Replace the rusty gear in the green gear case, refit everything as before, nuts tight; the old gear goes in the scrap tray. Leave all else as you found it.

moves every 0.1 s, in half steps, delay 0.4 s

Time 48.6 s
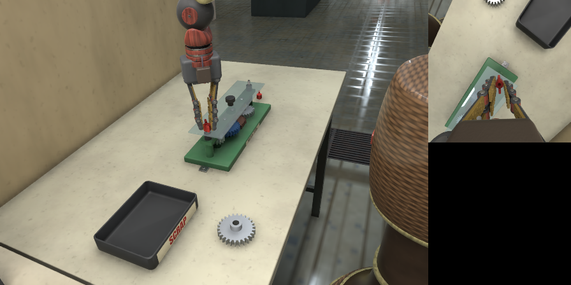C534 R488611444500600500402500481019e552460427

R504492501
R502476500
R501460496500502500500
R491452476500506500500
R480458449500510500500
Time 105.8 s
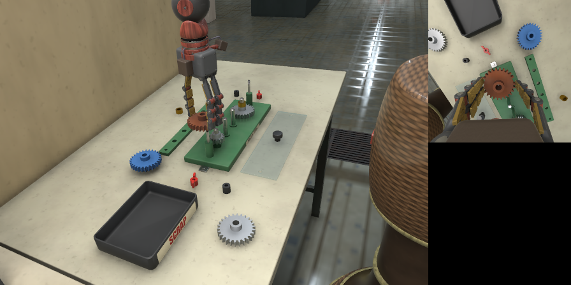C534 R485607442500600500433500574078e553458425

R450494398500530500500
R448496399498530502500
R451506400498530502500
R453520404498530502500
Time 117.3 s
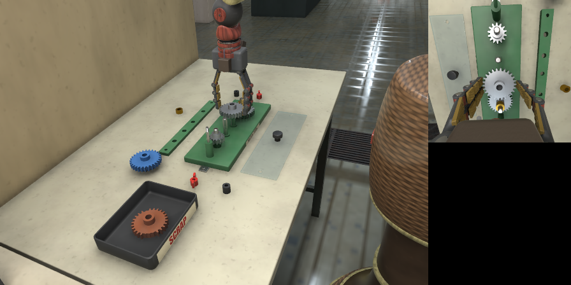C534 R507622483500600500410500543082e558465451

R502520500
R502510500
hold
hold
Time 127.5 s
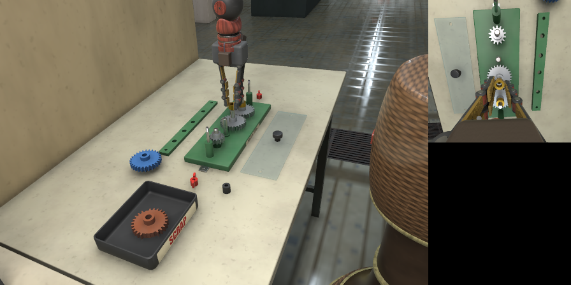C534 R507617483500600500410500543023e560463450

R502512500
R502502500
R504498501
hold
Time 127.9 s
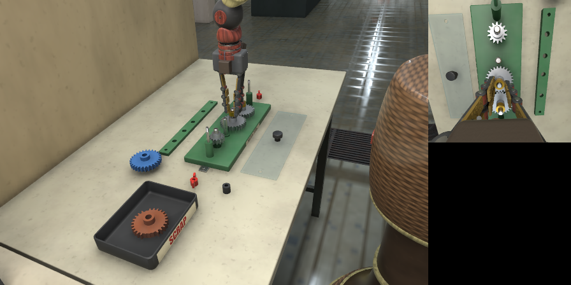C534 R507623483500600500410500543023e558466451

hold
R502500500500500500540
R502500500500500500540
R502500500500500500540
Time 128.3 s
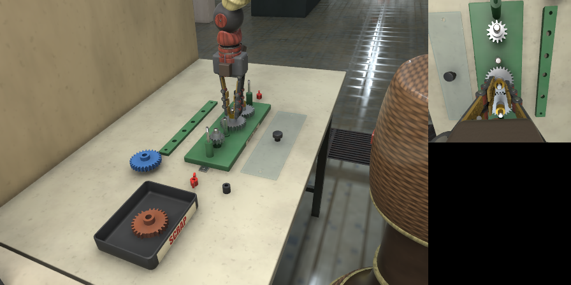C534 R507625483500600500410500543023e557468452

R502500500500500500540
R502500500500500500540
R502498500500500500540
R504496501502500500540
R504496499502500500540
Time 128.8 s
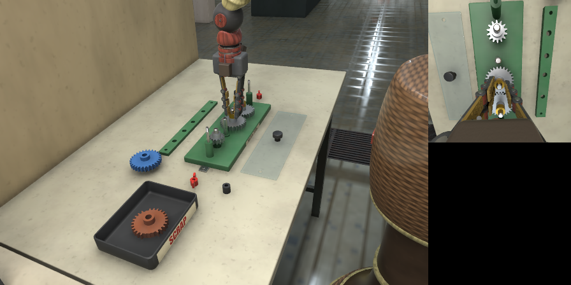C534 R507625483500600500410500543025e557468452

R504496499500500500540
R502492500500500500540
R502476502500500500540
R502456500500500500537
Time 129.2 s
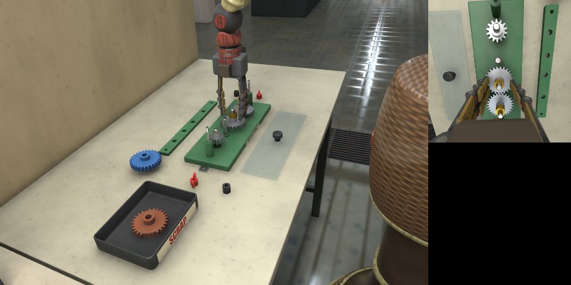C534 R507625483500600500410500543056e557468452

R502436500
R500430498
R486438489
R466456477
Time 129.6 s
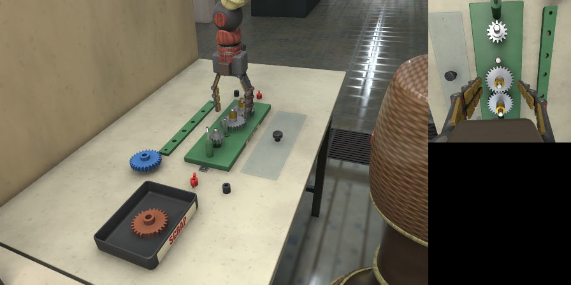C534 R507623483500600500410500543092e557467451

R437472458500498500500
R415482448500496500500
R409490438498494500500
R409492438498494502500
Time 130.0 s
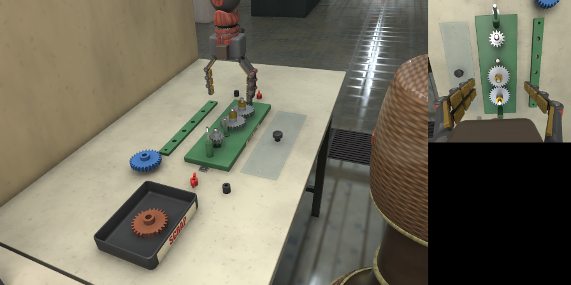C534 R505610481500600500410500543116e561459448

R409492438500496502500
R410494440500496502500
R408496440500494502500
R408500440
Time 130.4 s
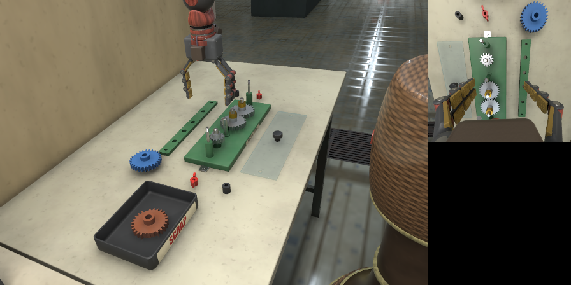C534 R487608471501600500409501541116e555461441

R408506440500496502500
R410514440500494502500
R414528443
R423542449499496504500
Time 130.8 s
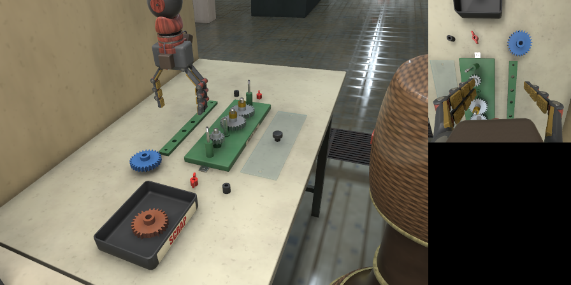C534 R468607458501600500407501537116e545468434

R447560462499496504500
R470564479
R491552492500498502500
R500530500
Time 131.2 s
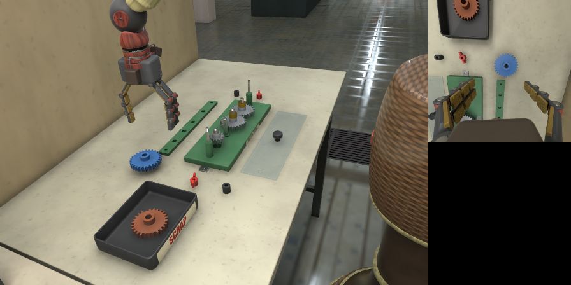C534 R449612446501600500406501535116e535479428

R504514501
R504508501
hold
hold
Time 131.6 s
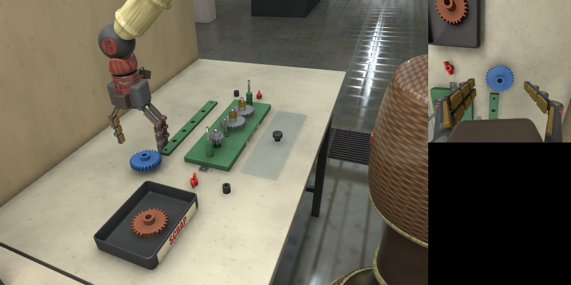C534 R443624442501600500406501533116e528493426

hold
hold
hold
hold
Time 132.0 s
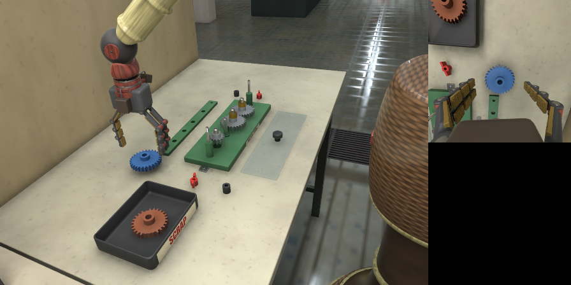C534 R443626442500600500406500533116e528495426

hold
hold
R504494501
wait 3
R504518501500500500464
R504538501
R504550501
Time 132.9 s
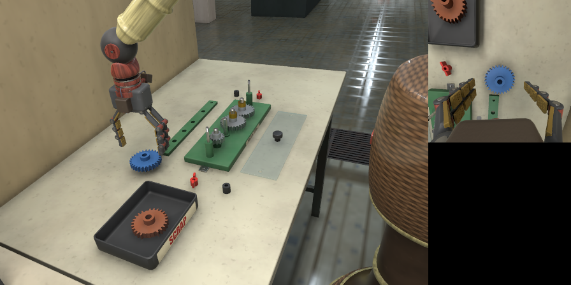C534 R443626442500600500406500533116e528494426

R500540500
R502526500500500502500
R504512499
hold
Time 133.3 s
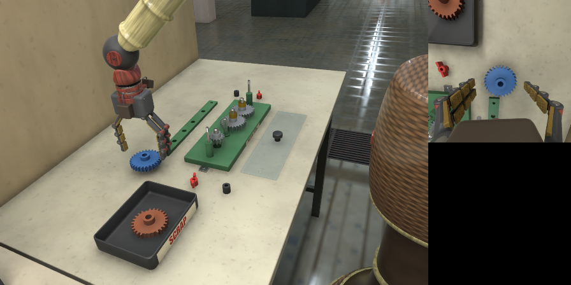C534 R443631442501600500406501533115e527497426

hold
hold
hold
hold
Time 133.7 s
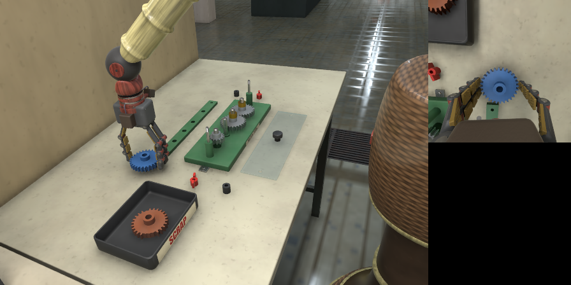C534 R443637442500600500406500533089e525502426

hold
hold
R504494501
R504476501
